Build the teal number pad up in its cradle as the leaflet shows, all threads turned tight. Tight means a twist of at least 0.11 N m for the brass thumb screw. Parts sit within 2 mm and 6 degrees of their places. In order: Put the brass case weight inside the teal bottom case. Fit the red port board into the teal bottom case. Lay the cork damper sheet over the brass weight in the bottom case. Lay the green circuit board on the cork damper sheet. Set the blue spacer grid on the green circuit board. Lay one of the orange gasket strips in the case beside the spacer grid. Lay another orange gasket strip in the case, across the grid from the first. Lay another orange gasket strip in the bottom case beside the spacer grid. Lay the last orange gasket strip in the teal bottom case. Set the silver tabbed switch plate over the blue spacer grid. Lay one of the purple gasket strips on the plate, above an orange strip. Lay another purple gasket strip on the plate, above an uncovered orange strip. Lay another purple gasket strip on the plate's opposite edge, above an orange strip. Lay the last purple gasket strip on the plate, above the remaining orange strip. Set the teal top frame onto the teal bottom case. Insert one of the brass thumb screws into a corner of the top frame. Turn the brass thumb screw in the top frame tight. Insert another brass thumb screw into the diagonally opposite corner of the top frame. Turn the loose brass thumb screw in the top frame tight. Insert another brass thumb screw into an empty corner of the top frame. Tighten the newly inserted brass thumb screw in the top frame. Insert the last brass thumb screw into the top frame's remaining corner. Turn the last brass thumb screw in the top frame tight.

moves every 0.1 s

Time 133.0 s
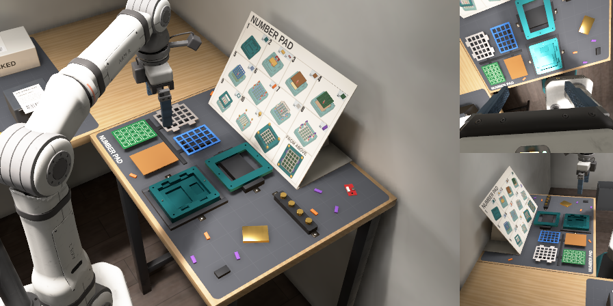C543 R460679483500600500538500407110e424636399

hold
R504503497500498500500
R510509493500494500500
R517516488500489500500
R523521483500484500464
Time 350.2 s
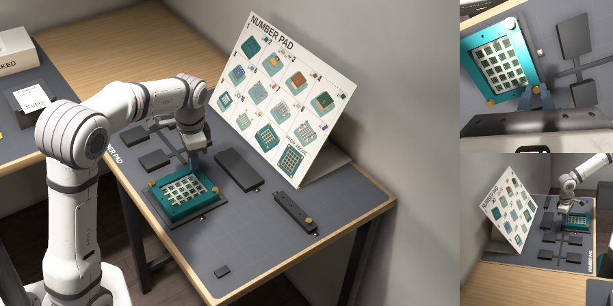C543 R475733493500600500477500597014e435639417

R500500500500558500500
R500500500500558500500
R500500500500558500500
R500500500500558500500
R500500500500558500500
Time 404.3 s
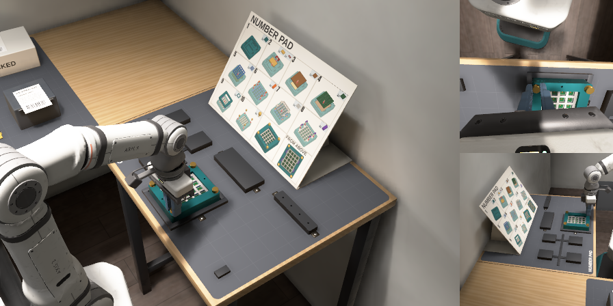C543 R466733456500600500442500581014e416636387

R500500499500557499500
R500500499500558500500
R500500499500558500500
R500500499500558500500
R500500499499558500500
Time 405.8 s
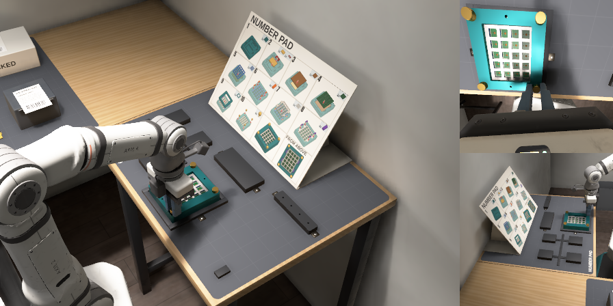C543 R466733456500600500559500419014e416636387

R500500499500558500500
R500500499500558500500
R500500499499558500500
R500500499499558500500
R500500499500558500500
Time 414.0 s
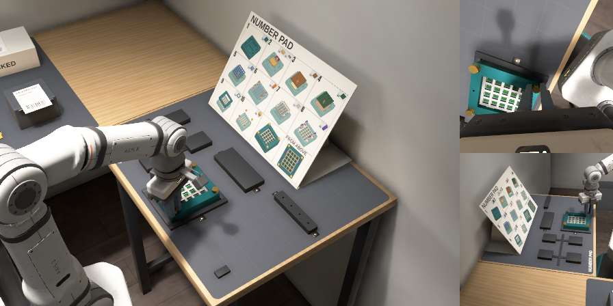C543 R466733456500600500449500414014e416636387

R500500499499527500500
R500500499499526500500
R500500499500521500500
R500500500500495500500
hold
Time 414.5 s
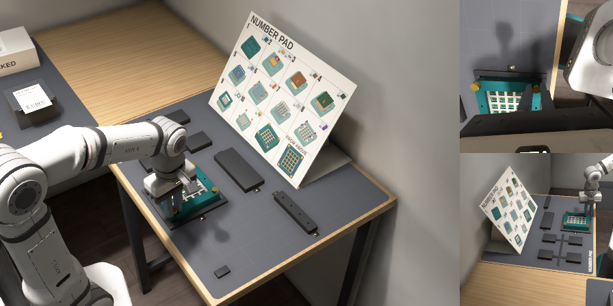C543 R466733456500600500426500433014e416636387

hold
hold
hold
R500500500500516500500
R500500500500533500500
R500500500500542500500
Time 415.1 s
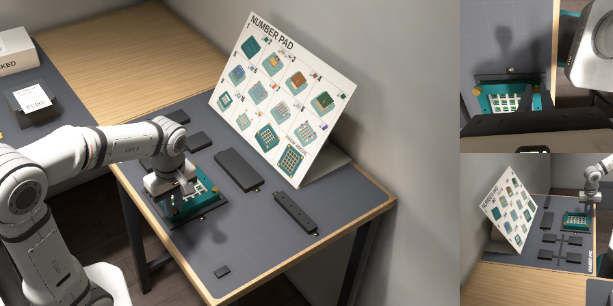C543 R466733456500600500416500446014e416636387

R500500500500542500500
R500500500500541500500
R500500500500539500500
R500500500500532500500
R500500500500524500500
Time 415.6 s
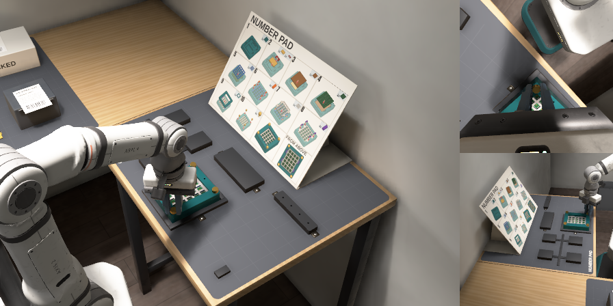C543 R466733456500600501401500513015e416636387

R500500500500514500500
hold
hold
R500500500499500500510
R500500500499500500509
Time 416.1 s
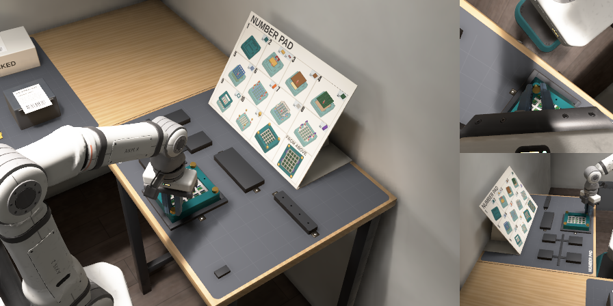C543 R466733456500600500403500525014e416636387

R500500500500500500500
hold
hold
hold
R500490500
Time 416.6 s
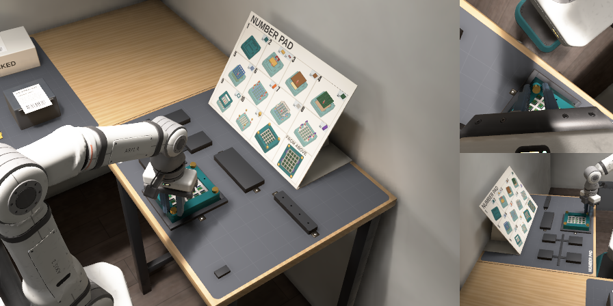C543 R466733456500600500403500525023e416636387

R500480499500499500500
R501472498500494500500
R503469497500488500517
R507468493500480500500
R510470488500474500500
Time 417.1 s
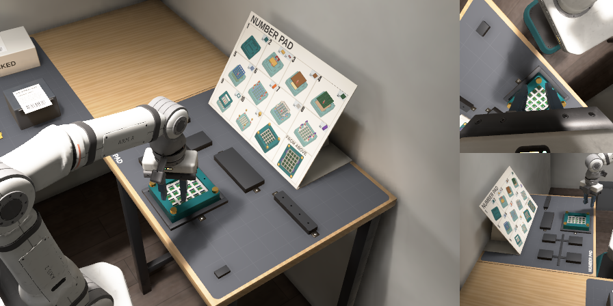C543 R468718453500600501400500503038e413637383

R513473484500471500500
R515476482500471500500
R515481482499470500500
R514485485499472500500
R510489489500481500500
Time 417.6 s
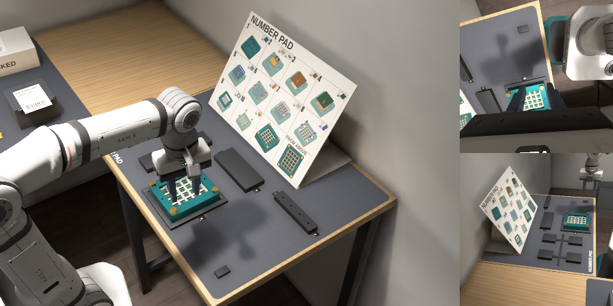C543 R475708445500600500410500457040e408638381

R506492493500490500500
R503496497
hold
hold
hold
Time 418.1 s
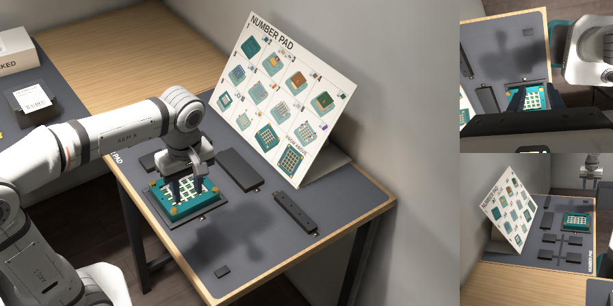C543 R476706444500600500414500449040e407638382

hold
hold
hold
hold
hold
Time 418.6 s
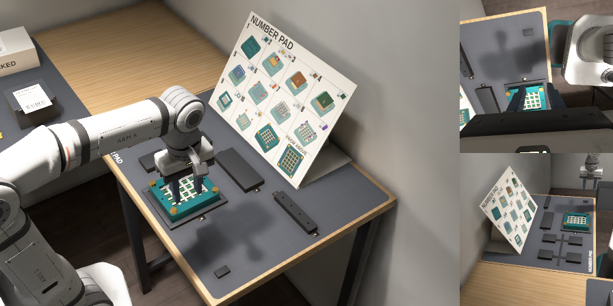C543 R476706444500600500414500449040e407638382

done
